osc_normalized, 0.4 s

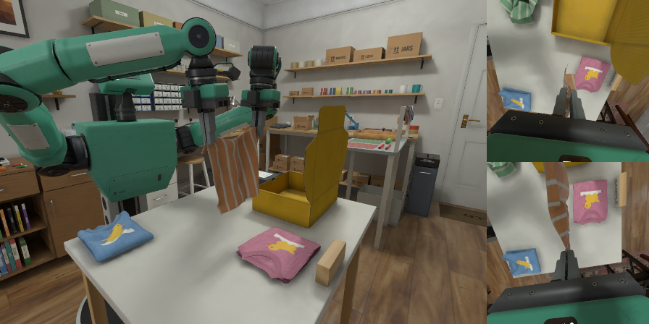R 609 -1 321, 0 10 -100, 99 12 1, 2. L 584 196 319, 1 -10 -99, 99 12 -1, 8. Base. Camera 1047 -321 401, -69 68 -25, 70 71 0

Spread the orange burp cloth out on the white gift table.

[0.000, 0.000, 0.000, 0.000, 0.000, 0.000, 0.99, 0.000, 0.000, 0.000, 0.000, 0.000, 0.000, 0.91, 0.000, 0.000, 0.000]
